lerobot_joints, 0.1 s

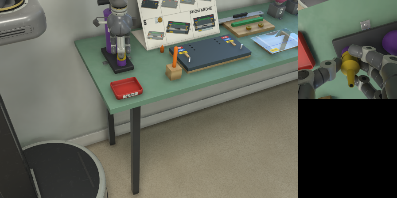R joints 21 48 28 128 -78 25 -5, 452 41 88, 0 0 -100, 38 92 0, 27, tips 0 -20 175, 30 10 174, 0 29 179, -30 10 174. Torso joints 909. Base. Camera 28 -953 792, 37 65 -67, 88 -47 3
{"j1.pos": 20.5, "j2.pos": 48.4, "j3.pos": 27.9, "j4.pos": 127.8, "j5.pos": -77.9, "j6.pos": 24.9, "j7.pos": -4.8, "grip.pos": 17, "thumb_x.pos": 0.0, "thumb_y.pos": -20.4, "thumb_z.pos": 174.8, "index_x.pos": 30.3, "index_y.pos": 10.3, "index_z.pos": 173.8, "middle_x.pos": 0.0, "middle_y.pos": 29.4, "middle_z.pos": 178.9, "ring_x.pos": -30.3, "ring_y.pos": 10.3, "ring_z.pos": 173.8, "t1.pos": 908.7, "forward.pos": 0.0, "left.pos": 0.0, "turn_left.pos": 0.0}

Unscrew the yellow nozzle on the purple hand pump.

{"j1.pos": 23.0, "j2.pos": 49.5, "j3.pos": 30.7, "j4.pos": 127.4, "j5.pos": -80.1, "j6.pos": 27.5, "j7.pos": -29.8, "grip.pos": 8, "thumb_x.pos": 0.0, "thumb_y.pos": -1.6, "thumb_z.pos": 166.6, "index_x.pos": 30.3, "index_y.pos": 10.0, "index_z.pos": 173.6, "middle_x.pos": 0.0, "middle_y.pos": 7.7, "middle_z.pos": 172.1, "ring_x.pos": -30.3, "ring_y.pos": 10.0, "ring_z.pos": 173.6, "t1.pos": 908.6, "forward.pos": 0.0, "left.pos": 0.0, "turn_left.pos": 0.0}
